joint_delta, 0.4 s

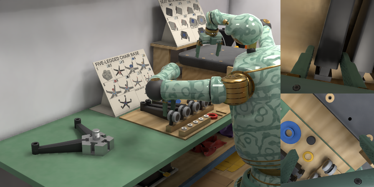R joints 156 62 -114 115 148 -123 132, 477 -330 274, 18 -14 -97, -64 -77 0, 110. L joints 100 16 -89 95 118 -109 -77, 514 24 44, 1 0 -100, -19 -98 0, 47. Torso joints 177. Base. Camera -337 1619 758, 51 -80 -32, -84 -54 0

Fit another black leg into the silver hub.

L500501501500501499497453 B500500500
